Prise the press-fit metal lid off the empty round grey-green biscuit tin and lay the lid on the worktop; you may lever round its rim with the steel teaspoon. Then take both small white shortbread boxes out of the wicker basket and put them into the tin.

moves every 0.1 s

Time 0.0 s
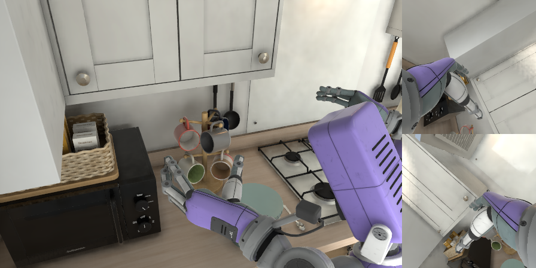C532 R588597439401496486487477596096t515488623i521606624m504606625r487607622e668670446 L503582358489487599599502512096t515512623i521394624m504394625r487393622e500650284

hold
Lm500502500
Li498500500m500519499r500511501
Li496500500m500544485r500542494
Li495500500m502555462r502563467
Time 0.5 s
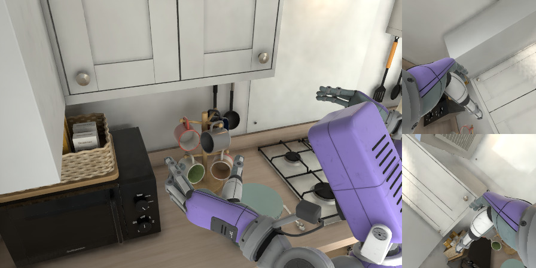C532 R588597439401496486487477596096t515488623i521606624m504606625r487607622e668670446 L503582358489487599599502511086t515512623i518395624m504427618r487422620e500650284

Lm502541456r503551448
Li498500500m502518469r503524456
Lr501504478
Lm500501494r500501493
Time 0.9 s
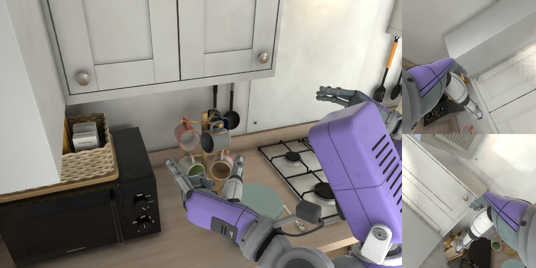C532 R588597439401496486487477596096t515488623i521606624m504606625r487607622e668670446 L503582358489487599599502512072t515512623i516395624m506456579r490460570e500650284

Lm500500495r500499495
Rm500498500 Lr500499497
Ri498500500m500481499r500489501
Ri496500500m500456485r500458494
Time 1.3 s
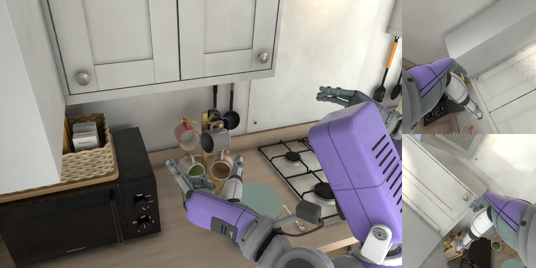C532 R588597439401496486487477596096t515488623i520606624m504594625r487600622e668670446 L503582358489487599599502512072t515512623i516395624m506456574r490460566e500650284

Ri495500500m502445462r502437467
Rm502459456r503449447
Ri498500500m502482469r502477457
Rr501496479
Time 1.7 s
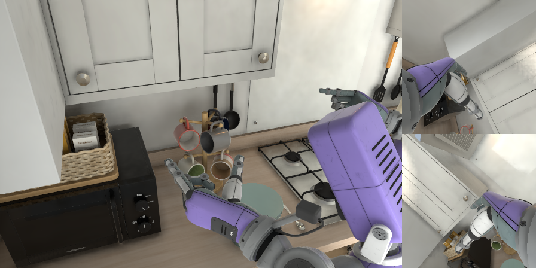C532 R588597439401496486487477596071t515488623i516604624m506544580r490540572e668670446 L503582358489487599599502512072t515512623i516395624m506456574r490460566e500650284

Rm500499493r500499493
Ri500499500r500500495
R497500498500500498500t500505501i500496501 L499502502499501500500t500495501i500504501
R493500495500500496500i500496501r500501498 L497504506497503501500
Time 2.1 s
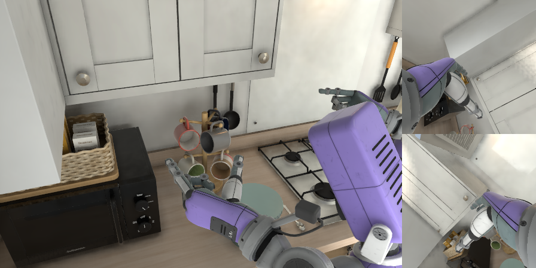C532 R587597439401498486486477596067t515490624i516603625m506543575r490540566e668669446 L503583358490488599599503511068t515510624i516397625m506456574r490460566e500650285

R485501490499500492500t500505501i500494501 L493508513494506503500t500495501i500504501
R477502486498501487500t500503501 L489514520490509504500t500497501i500504501
R473504484498502483500t500509502i500490502m500500498r500500499 L487519525488511505500t500491502i500511502m500500499r500500499
R472505484499502482500t500503500i499500500m500500499r501500500 L487522527488513505500t500497500i500503500m501500500r499500500
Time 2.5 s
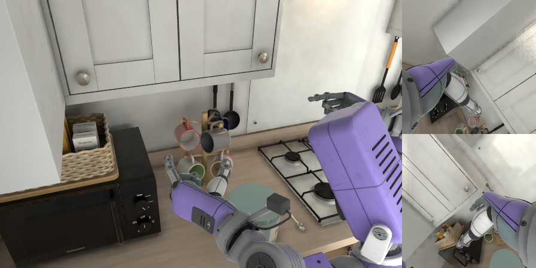C532 R578599433402516487484482597056t515497625i516594626m506543574r490540566e663657448 L499590367504502600599509496057t515503625i516406626m506456574r490460566e492654293

R474507487499503482500t500505501i500495501r500500499 L489525528489514505500t500493501i500507501m500500499r500500499
R476510490499504482500t500508501i500491501m500500497r500500497 L490527528490514506500t500486501i500513501m500500497r500500497
R479513494500505482500t500498499i500503499m500500501r500500501 L491531528490514506500t500503499i500497499m500500501r501500500
R481516498501506483500 L492533528491515505500r500500501
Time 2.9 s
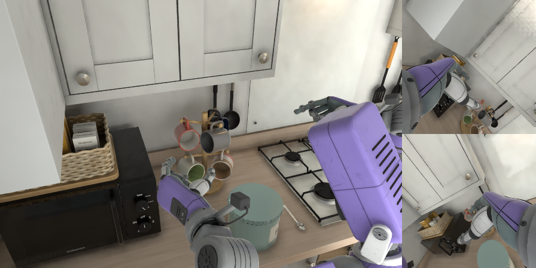C532 R569604430409540492486487598052t515501625i515592626m506543573r490540565e655642448 L496602378524517596595515474049t515497626i516410626m506456573r490460565e490663295

R485520503501507483500r500500502 L494536529491516505500m500500502
R488524508501508483500e496477493 L495539531492517505500
R492529513501509484500e506482494 L497540530493516505500
R496534518502510485500e513487495 L500543531494516505500
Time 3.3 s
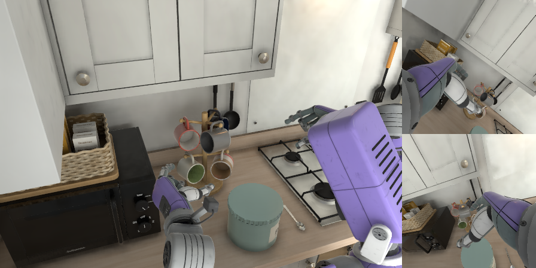C532 R564616434420561503495488599059t515496624i515598625m506543574r490540566e652633446 L496618390544529585585518450060t515504624i516403625m506456574r490460566e493669292

R500539522502509487500e511498498 L502544531494516505500
R504543525501508489500e511510502 L503546531495516505500
R506545526499506491500e511520505 L505546530496516505500
R508547525499504492500e514525505 L508547530496515506500
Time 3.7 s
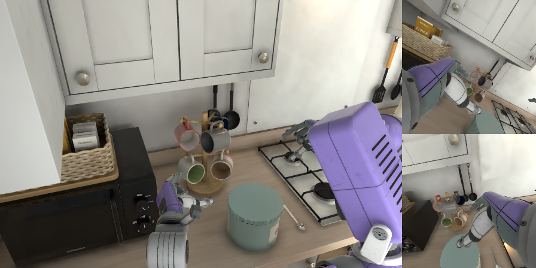C532 R566634445431572511503487599059t515496624i515598625m506543574r490540566e657636446 L498637403560538571569520431060t515504624i516403625m506456574r490460566e493672293

R509548523498502494500e519529504 L510546530496514506500
R510549521496500496500 L512546529497513505500
R509550519494498498500 L514546529498512505500
R508552515492495499500 L515546529498511506500e488496515
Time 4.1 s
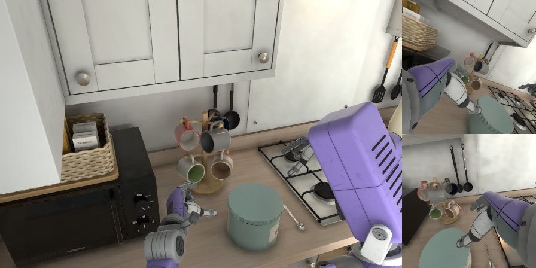C532 R570655453435576506501493600059t515496624i515598625m506543574r490540566e665650447 L504657415569545557553522418060t515504624i516403625m506456574r490460566e489671298

R507551511490493500500e525541494 L517545528498510507500e487495519
R506551507488491500500 L518544527499510507500
R503549503487489501500 L520544527499509506500
R501543499487489502500 L520541526499507506500
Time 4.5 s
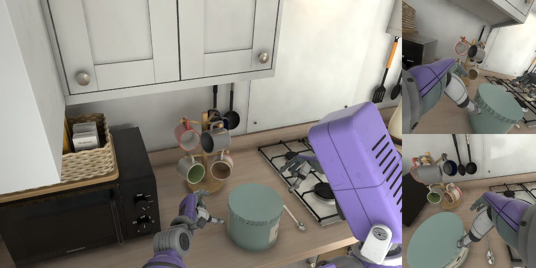C532 R572675454435575484488510599059t515496624i515598625m506543574r490540566e675665444 L511675425571552547540525412060t515504624i516403625m506456574r490460566e483668306

R499540496487488502500 L520540524499507506500
R498536494487488503500 L519536522500506506500
R498528494489490502500 L515528517500504504500
R499520495492493502500 L511520512500502503500
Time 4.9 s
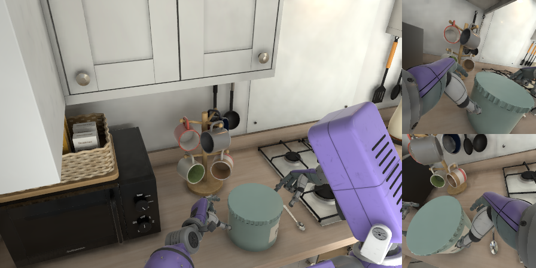C532 R571689451437568462472526593059t515496624i515598625m506543574r490540566e680675440 L519689434571557541531527409060t515504624i516403625m506456574r490460566e477662318

R499510497 L506510506500501502500
R499504498499499500500 L502504502
hold
hold
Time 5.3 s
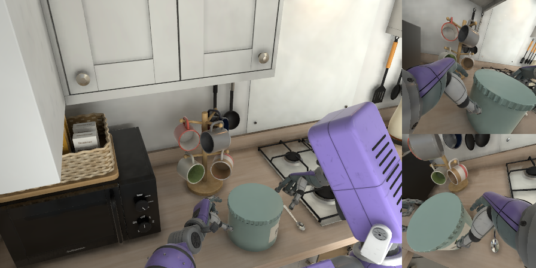C532 R571690451438567460470527592059t515496624i515598625m506543574r490540566e680676439 L520691435570558541530528409060t515504624i516403625m506456574r490460566e477661321

L500500500
R498501499 L502501502
R495502498500501500500 L505501503500501501500
R492502497 L508502505
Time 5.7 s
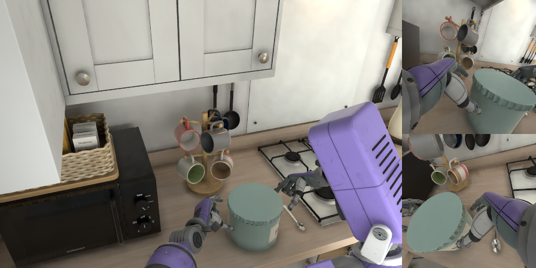C532 R570691450437567460471527592059t515496624i515598625m506543574r490540566e679677440 L521691435570559540529528408060t515504624i516403625m506456574r490460566e476661322

R490502497500502500500e491499505 L510502507499501501500
R489502497 L511501506499501501500
R490501497 L510500504500501501500
R491500497 L509500503
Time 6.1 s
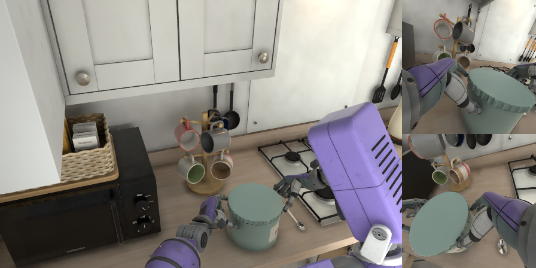C532 R566691449437567461472527592059t515496624i515598625m506543574r490540566e676677442 L525691438570560539527528408060t515504624i516403625m506456574r490460566e475660326

R492500497 L508500503
R492500498 L509500502
R491500497499500500500i501498501 L510500502i501502501
R491501497497500499500 L509500502503501501500t502498501
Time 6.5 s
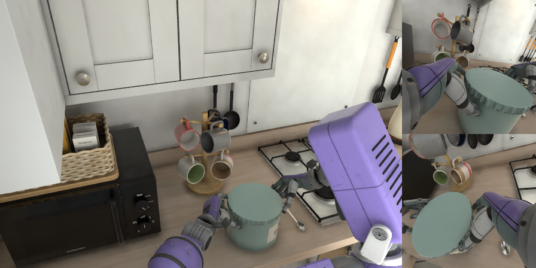C532 R563691449437567461473528592065t509493623i513602624m506543574r490540566e673677443 L527691439569560540528528408065t511507623i512398623m506456574r490460566e475659328

R492501497495500499500t507505502i503495502 L508500501505501501500t504496501i503506502
R493501497494499499500t509506502i503493502 L506500500506501501500i504508503
R494501497494499499500t512507503i504491503 L505500500506501501500t506492502i506509503
R495501496494499499500t514508503i504490503 L505499500506501501500t507491503i507511504
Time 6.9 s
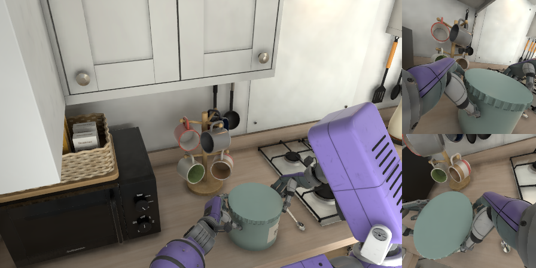C532 R563691449438566457474534590066t506492623i513604623m506543574r490540566e671676444 L528692439568559544528534410068t513510623i511397623m506456574r490460566e475660328

R495501496493499499500t517509503i505488503 L505498500507502501500t506490503i507512504
R494501496493499499500t519509503i504486504 L504497499507502501500t506488503i508514504
R494501496493499499500t520511503i504484504 L504497499507501501500t505486503i508516505
R494502496494499500500t520514503i504482504e494500502 L505495499506501501500t504485503i509517505e500503499
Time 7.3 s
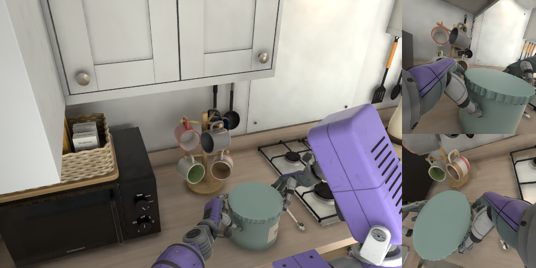C532 R564691449439564453475541588070t510489623i515605624m506543574r490540566e670677444 L527693438567557547527540413069t517510623i512396624m506456574r490460566e475662327

R494502496495499500500t520516503i503481504 L506495500505501501500t503484502i509518504
Rt520517503i502479504 Lt501483502i508519504
Rt520518503i502481503 Lt504487503i505514504
Rt520519503i503481503 Lt503488503i503512503m500500498r500500499
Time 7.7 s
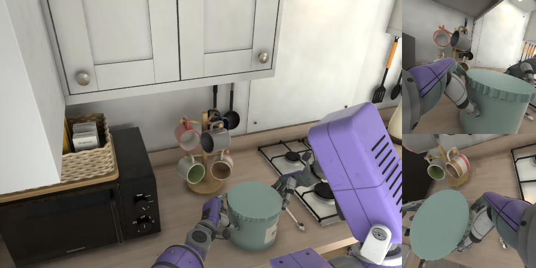C532 R564691449440564452475542587065t513491623i514599625m506543574r490540566e670676444 L526691438566557549527542414067t512508623i513397624m506456574r490460566e475661326

Rt520519502 Lt503490503i502511503m500500497r500500497
Rt511512502i502488502 Lm500500497
R494501496t504510502i501490502m500500499r500500499 L510500501501502501500i504511503m500500498
R495501496t503513503i501487502m500500497r500500497 L509500501t505490502
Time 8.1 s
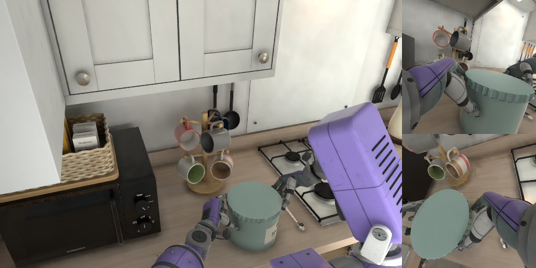C532 R564691449440563452475542587063t510493623i513599625m506543574r490540566e670676444 L526691438566557549527543414065t511507624i511398624m506456571r490460563e475661326

R498501497499501500500t504511503i502488502 L507499501500500503500
R500502497t507503501i502498501m500500501r500500501 L505499501498500504500
R501502498500501501500t510501501 L503498501497500504500
R502502498t511501501 L500497501497500505500
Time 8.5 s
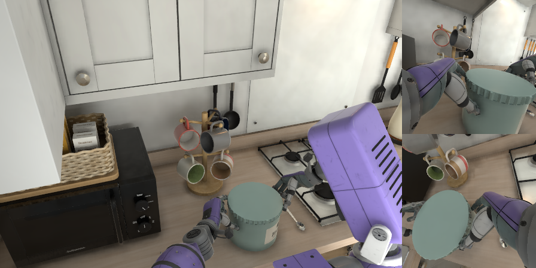C532 R564691449439564453476541588062t509494624i514599625m506543574r490540565e671676444 L526692438563561548526541413062t513505624i511400625m506456571r490460563e475661326

R503502499500501501500t511503501i502497501 L498497500498501505500
R504502500500503500500t510504501 L497498499498501506500m500500499r500500499
R504501500500505500500 L495499499498502506500
R504500499500506500500t507505500i500499500 L495499500497504506500
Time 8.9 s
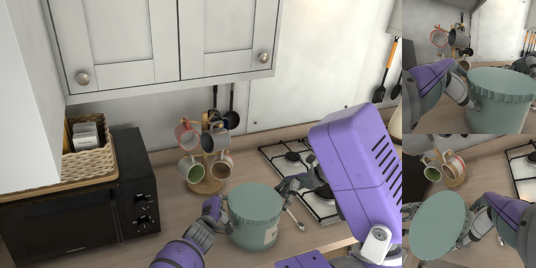C532 R566692449436563456479541589060t517495624i516597626m506543574r490540566e674676443 L524692438559568544522540411054t515499626i514405626m506456570r490460562e475660326

R504500499500507500500i499500500 L495499500497507505500t501497500i502505501r500499499
R505500499500509500500 L496498500497509504500t500497500i501506501m500500499
R505500500500510500500t502502501i499501500 L496498501496510504500t500496500i501507501m500500498r500499498
R505499500501511500500 L495498501495513503500t500507499i501496499m500500505r500501505
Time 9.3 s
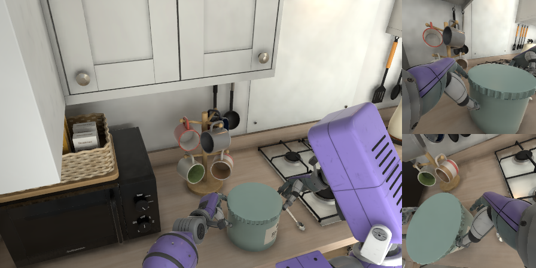C532 R568692449431563464490541591058t518497624i515597626m506543574r490540566e675676442 L522691438559573533508536407048t515495626i514408627m506456569r490459561e475660328

R504498499503511498500t501501501 L495497501494513503500t500508499i501493498r500501505
R503496499506509494500t501501501 L497495501493511503500i501493498
R502494499509505491500 L498494501492507503500i501496499
R501493500511503488500t500501500 L499495501492504504500
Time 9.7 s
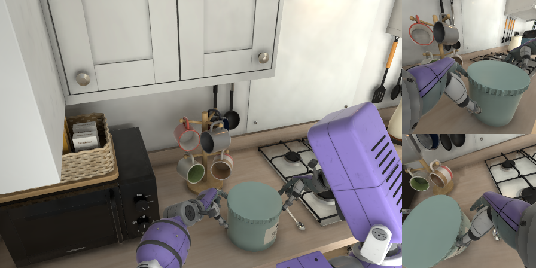C532 R570690449434572478503532595058t517497625i515598626m506543574r490540566e672674444 L521689437560578517494526404060t515503625i515400625m506456574r490460566e474659333

R501492500512502487500t500501500 L499496501493502504500e498492511
R500491499513502486500t500501500 L499495501492502504500i502501501
R499491499513502487500 L500495501492502504500
R499492499512502488500t499500500 L500496501493502504500i501502501
